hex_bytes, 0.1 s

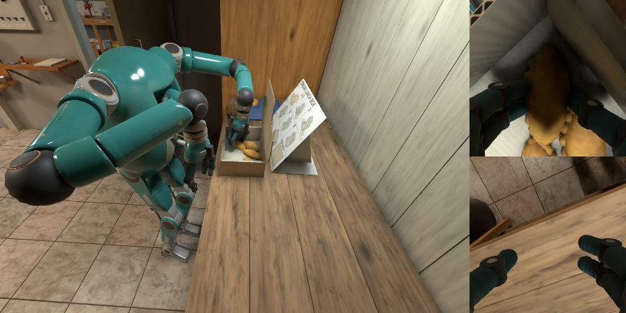R -92 444 447, 1 100 0, 39 0 92, 58, tips 0 -38 145, 12 37 147, -12 37 147. L 25 578 827, -11 99 5, 72 5 69, 35, tips 0 27 145, 12 -24 146, -12 -27 147. Base. Camera 599, 1 62 78, 100 -2 0

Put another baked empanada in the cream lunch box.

80080080080080080088F800800800800800800800800800800800800800800800D708008138048007EE8078007DD805800800800
